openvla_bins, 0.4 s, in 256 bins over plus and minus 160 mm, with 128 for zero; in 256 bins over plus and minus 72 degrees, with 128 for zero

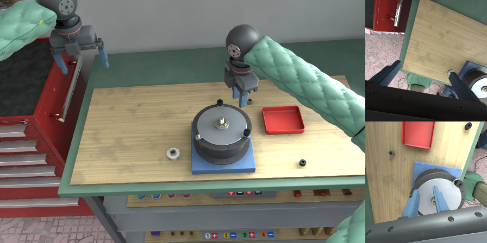R 171 -68 982, 9 63 77, 36 70 -62, 31. L -283 -160 947, 8 63 77, 99 -13 0, 110. Camera 930, -8 -63 -77

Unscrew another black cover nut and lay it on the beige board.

91 116 152 132 158 164 71 128 128 128 128 128 128 255
